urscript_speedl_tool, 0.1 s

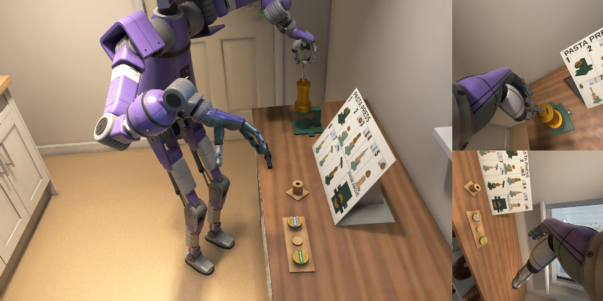R -24 644 805, 24 72 -65, 94 0 35, 96, tips 15 -12 123, 21 106 124, 4 106 125, -13 107 122. L 240 690 1431, 0 100 0, -99 0 -14, 31, tips 15 -24 124, 24 -70 126, 7 -69 125, -9 -40 66. Base. Camera 1014, -6 61 79, 100 9 0

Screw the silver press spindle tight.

speedl(in_tool([0.000, 0.000, 0.000, 0.00, 0.00, 0.00]), a=5) # right
rq_move(0) # right
set_thumb([0.000, 0.000, 0.000]) # right
set_index([0.000, 0.000, 0.000]) # right
set_middle([0.000, 0.000, 0.000]) # right
set_ring([0.000, 0.000, 0.000]) # right
speedl(in_tool([0.000, 0.000, 0.000, 0.00, 0.00, 0.00]), a=5) # left
rq_move(172) # left
set_thumb([0.000, 0.000, 0.000]) # left
set_index([0.000, 0.000, 0.000]) # left
set_middle([0.000, 0.000, 0.000]) # left
set_ring([0.000, 0.000, 0.000]) # left
set_base([0.000, 0.000, 0.00])
